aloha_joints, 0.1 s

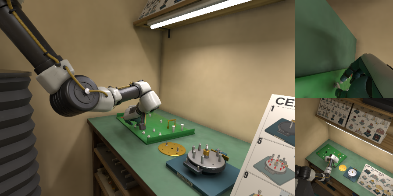R joints 19 23 74 74 -73 -132, 535 -268 31, 69 16 -71, -23 97 0, 8, tips 15 31 125, 15 63 126, 6 44 74, -10 40 66, -21 39 60. Torso joints 426. Base. Camera -167 -672 323, 89 42 -19, 44 -90 4
[0.324, 0.409, 1.290, 1.298, -1.273, -2.307, 0.08, 0.015, 0.031, 0.125, 0.015, 0.063, 0.126, 0.006, 0.044, 0.074, -0.010, 0.040, 0.066, -0.021, 0.039, 0.060, 0.426, 0.000, 0.000, 0.000]

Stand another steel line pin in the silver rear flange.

[0.330, 0.404, 1.269, 1.297, -1.269, -2.323, 0.08, 0.015, 0.031, 0.125, 0.015, 0.064, 0.126, 0.006, 0.044, 0.074, -0.010, 0.040, 0.066, -0.021, 0.039, 0.059, 0.426, 0.000, 0.000, 0.000]
